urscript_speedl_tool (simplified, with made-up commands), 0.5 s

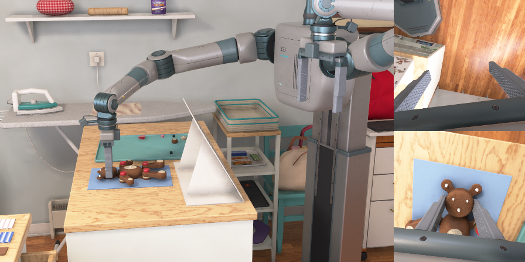R -326 709 1857, -1 100 0, -14 0 99, 57. L 322 338 1390, 0 100 0, 48 0 -87, 128. Base. Camera 736, 0 29 96, 100 1 0

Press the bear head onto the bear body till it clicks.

right: speedl(in_tool([0.002, 0.000, -0.021, 0.00, 0.01, 0.00]), a=5)
right: rq_move(148)
left: speedl(in_tool([-0.002, 0.000, 0.000, 0.00, 0.00, 0.00]), a=5)
left: rq_move(0)
set_base([0.000, 0.000, 0.000])
